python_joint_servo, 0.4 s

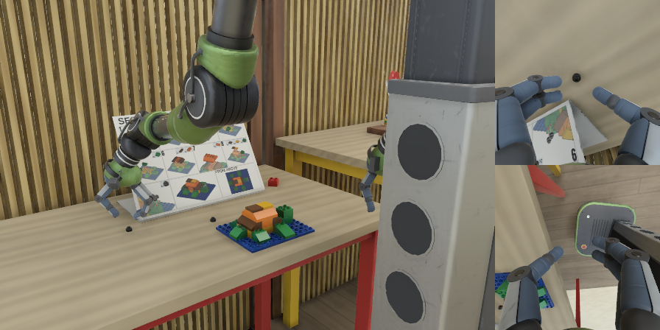R joints -27 -41 118 -17 -39 -154, 241 -161 77, -1 0 -100, -98 -18 1, 42, tips 0 -30 145, 12 30 147, -12 29 146. L joints 12 12 66 -37 -56 -115, 548 378 37, 0 0 -100, 47 88 0, 40, tips 0 29 129, 12 -29 131, -12 -28 131. Torso joints 743. Base. Camera -451 475 438, 88 -38 -27, -40 -92 -1
right.servo_j([-0.471, -0.723, 2.054, -0.292, -0.679, -2.685])
right.gripper.move(0.042)
right.move_thumb(0.000, -0.030, 0.145)
right.move_index(0.012, 0.030, 0.147)
right.move_middle(-0.012, 0.029, 0.146)
left.servo_j([0.213, 0.211, 1.157, -0.639, -0.975, -2.011])
left.gripper.move(0.040)
left.move_thumb(0.000, 0.029, 0.129)
left.move_index(0.012, -0.029, 0.131)
left.move_middle(-0.012, -0.028, 0.131)
torso.move(0.743)
base.move(0.000, 0.000, 0.000)

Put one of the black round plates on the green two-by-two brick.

right.gripper.move(0.043)
left.servo_j([0.209, 0.225, 1.099, -0.660, -0.941, -1.975])
left.gripper.move(0.026)
left.move_thumb(0.000, 0.019, 0.126)
left.move_index(0.012, -0.020, 0.129)
left.move_middle(-0.012, -0.019, 0.129)
